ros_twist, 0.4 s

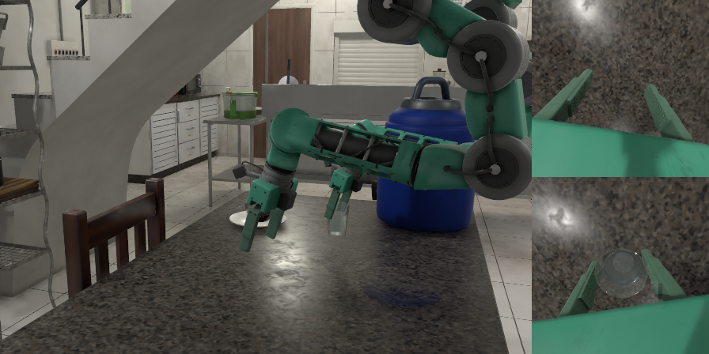R 373 -210 859, 31 2 -95, 6 -100 -1, 67. L 277 264 925, 31 3 -95, 10 -100 0, 88. Base. Camera -381 1086 1283, 60 -77 -21, -79 -62 1

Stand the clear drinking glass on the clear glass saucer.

right_twist: {linear: {x: -0.085, y: 0.102, z: 0.075}, angular: {x: -0.01, y: 0.00, z: 0.34}}
right_gripper: {position: 0.057}
left_twist: {linear: {x: 0.000, y: 0.000, z: 0.000}, angular: {x: 0.00, y: 0.00, z: 0.00}}
left_gripper: {position: 0.088}
cmd_vel: {linear: {x: 0.000, y: 0.000}, angular: {z: 0.000}}
